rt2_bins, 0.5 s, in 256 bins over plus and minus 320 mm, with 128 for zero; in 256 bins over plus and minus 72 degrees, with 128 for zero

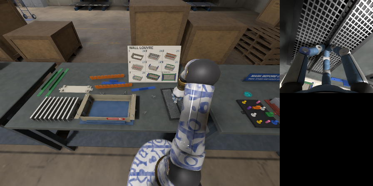R 528 -132 875, 1 1 -100, -8 100 0, 0, tips 0 -12 146, 6 3 146, -4 3 146. Base. Head 0 49. Camera 19 151 1546, 66 0 -75, 0 -100 0

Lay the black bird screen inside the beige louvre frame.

0 127 130 165 128 128 130 212 128 128 128 128 128 128 128 128 128 128 128 128 128 128
